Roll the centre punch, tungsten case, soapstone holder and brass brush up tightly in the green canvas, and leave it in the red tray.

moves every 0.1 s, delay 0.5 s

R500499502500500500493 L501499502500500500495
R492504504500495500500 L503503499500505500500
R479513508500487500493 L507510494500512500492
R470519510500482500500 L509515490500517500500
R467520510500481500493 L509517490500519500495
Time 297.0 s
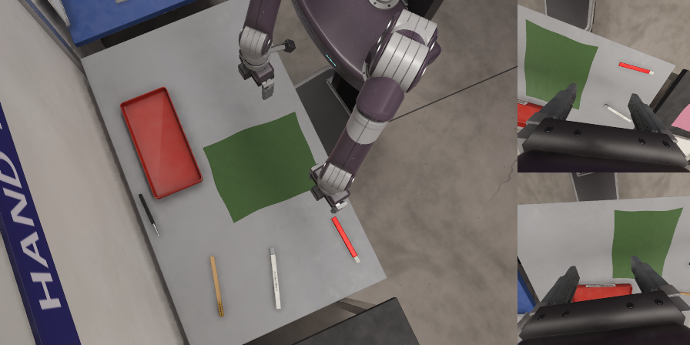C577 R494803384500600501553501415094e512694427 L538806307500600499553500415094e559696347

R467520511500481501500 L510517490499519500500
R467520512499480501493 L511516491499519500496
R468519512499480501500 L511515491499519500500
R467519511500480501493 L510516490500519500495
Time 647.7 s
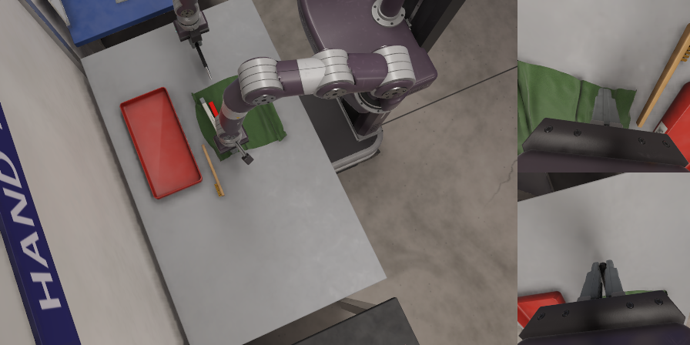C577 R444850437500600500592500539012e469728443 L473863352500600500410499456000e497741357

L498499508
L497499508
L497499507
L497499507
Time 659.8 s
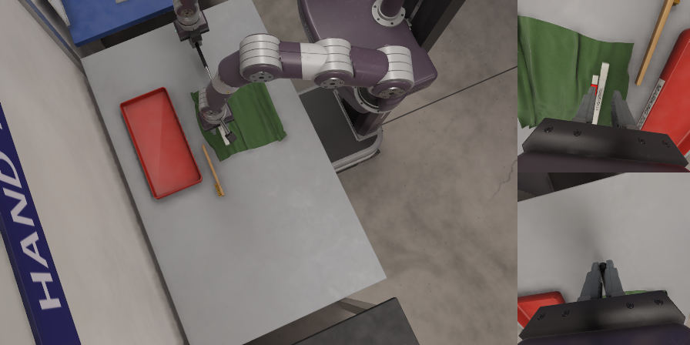C577 R444850437500600500592500539012e469728443 L462853366499600500408500461030e497736368

L496500456
L496500456
L495500456
L495503458500500501494
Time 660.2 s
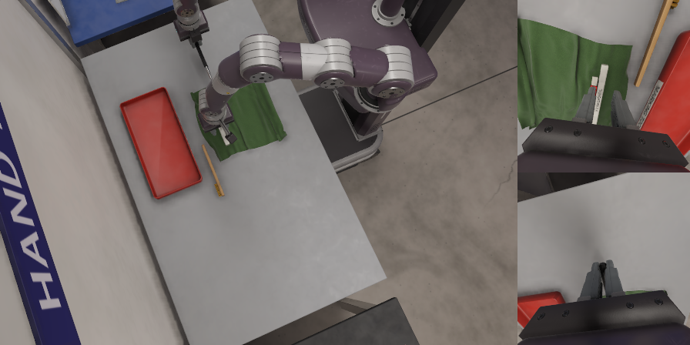C577 R444850438500600500592500539012e469728443 L462853366500600500408500461030e497736368

L494514465
L495523474
L497519486
L499510495
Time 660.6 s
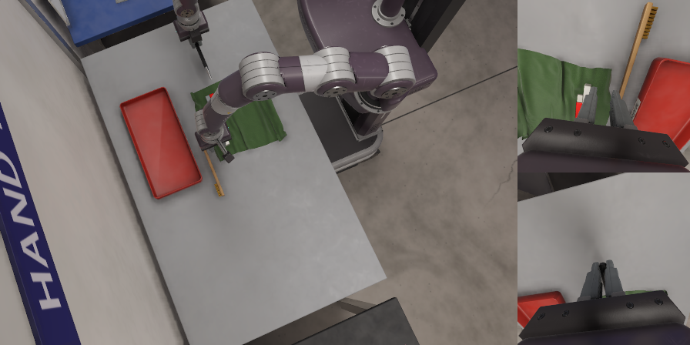C577 R444850437500600500592500539012e469728443 L461853350500600500408500461026e498738357

L500503500
L501501501
hold
L501500500
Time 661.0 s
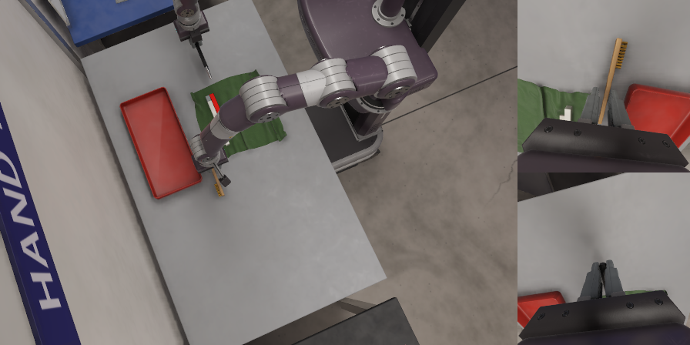C577 R444850437500600500592500539012e469727443 L458857336500600501408500461020e498746347

hold
hold
L501499500500500500480
hold
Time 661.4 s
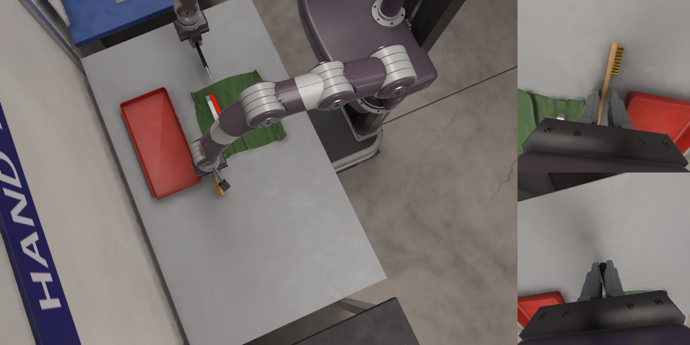C577 R444850437500600500592500539012e469727443 L458862334499600500408500461020e498749347

hold
hold
hold
hold
L503489505
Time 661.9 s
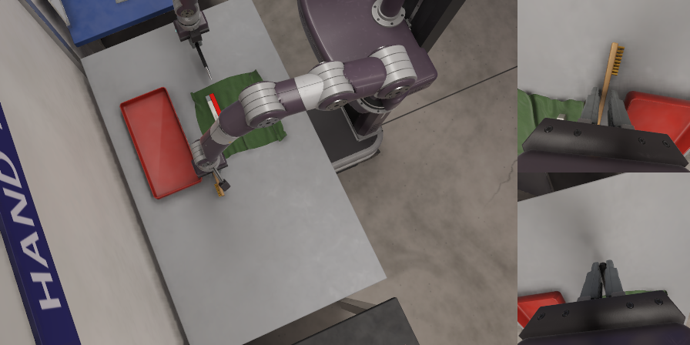C577 R444850437500600500592500539012e469727443 L458862334499600500408499461020e498749347

L505479512
L509477527
L514483542
L516491551
L517496553
L517500553
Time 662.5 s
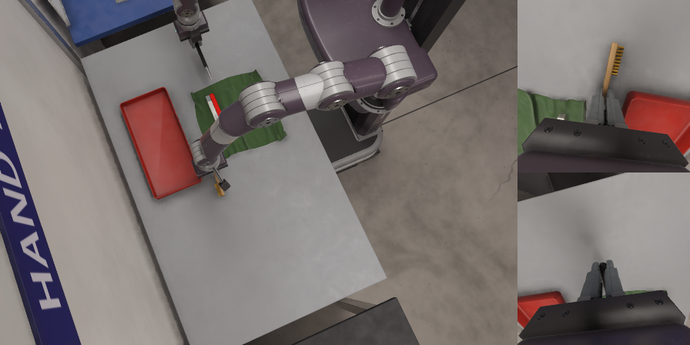C577 R444850437500600500592500539012e469727443 L458862334499600500408500461008e498748347

L516503551
L513508541
L510511529
L506508515
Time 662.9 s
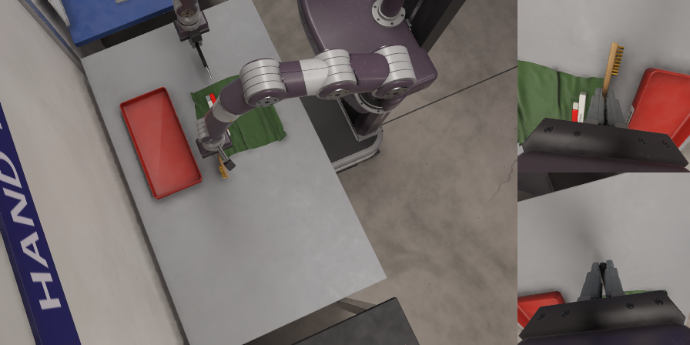C577 R444850437500600500592500539012e469727443 L462854349499600499408499461008e498737357

L503502505500500500500
hold
hold
L500504499
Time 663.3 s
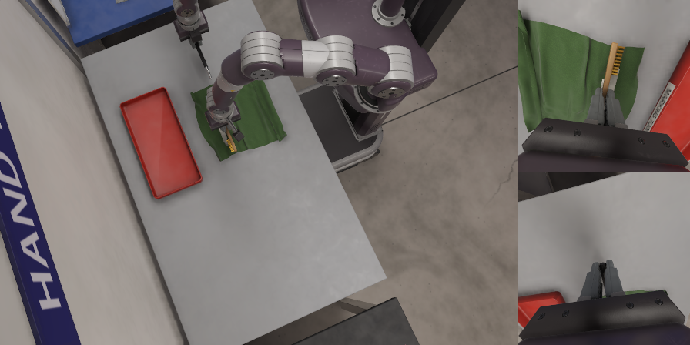C577 R444850438500600500592500539012e469728443 L468855370499600500408499461008e498735370

L499509499
L500509499
L501505499
L501503499
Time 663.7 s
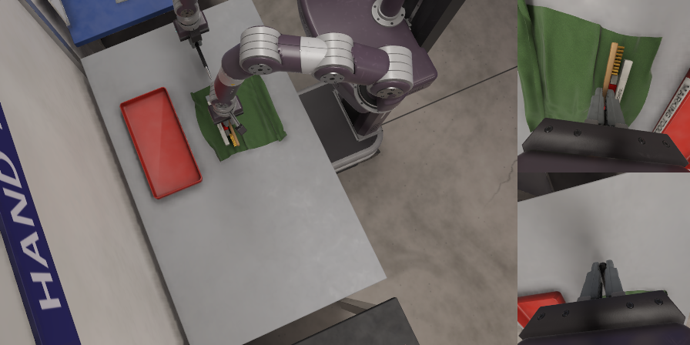C577 R444850437500600500592500539012e469728443 L469857374500600500408499461008e497736373

L501502500
hold
hold
hold
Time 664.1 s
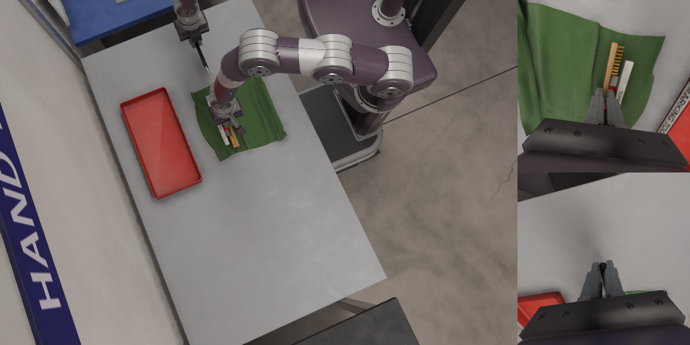C577 R444850437500600500592500539012e469728443 L469860373500600500408500461008e496739373

L501499499500500500510
L501499499500500500506
hold
L502499500
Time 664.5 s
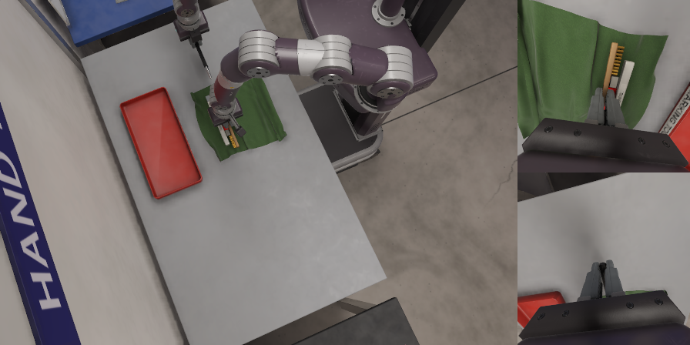C577 R444850437500600500592500539012e469728443 L468862373500600500408499461008e496740373

L502496500
L501490500
L498487503500500500519
L492490507
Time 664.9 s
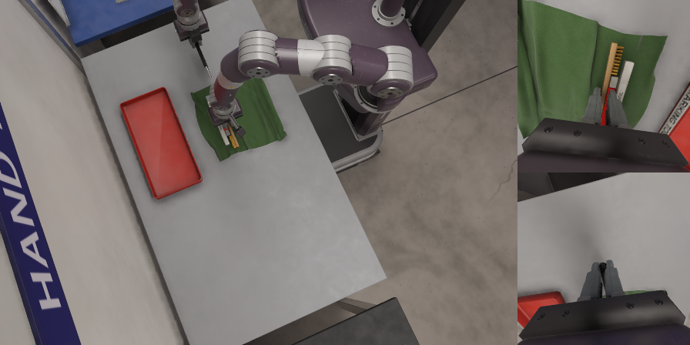C577 R444850437500600500592500539012e469728443 L468862373500600500408500461014e496740373

L487494511500500500536
L486496513
L489497510
L495498505
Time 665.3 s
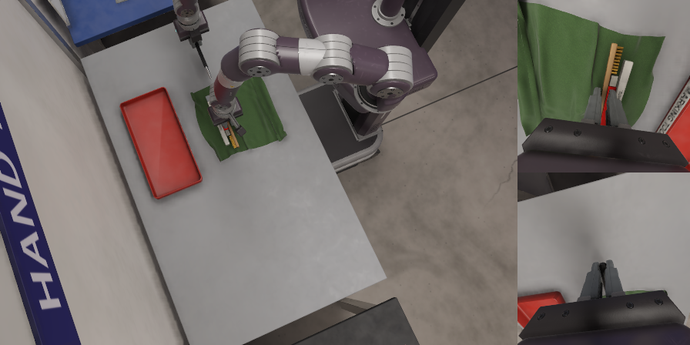C577 R444850437500600500592500539012e469728443 L468859373500600500408500461014e497739373

hold
hold
hold
L502492484500500501495
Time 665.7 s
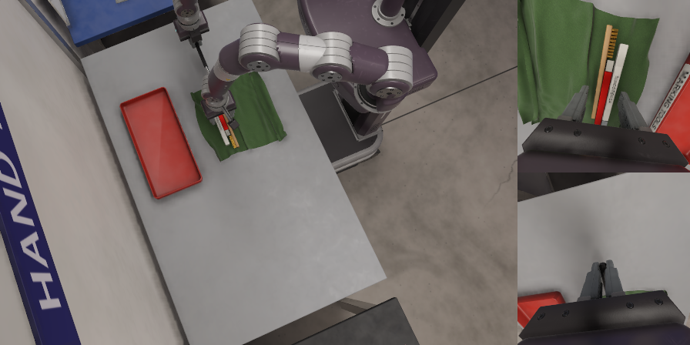C577 R444850437500600500592500539012e469728443 L464857377500600500408500461054e497738376

R502499496 L504486468500500501487
R508500478 L505488458
R514502459 L505495456500500499491
R518503449 L505498455
R518503448 L505498455500500500492
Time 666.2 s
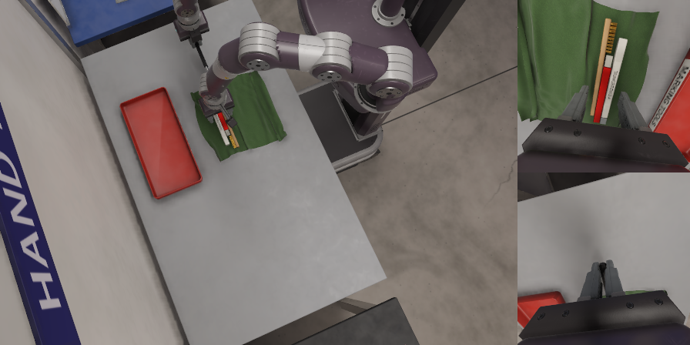C577 R444850437500600500592500539012e469728443 L462857379500600500408500461054e497739377

R518504450 L505497456
R517506453 L505498460
R515507459 L503498474
R513509465
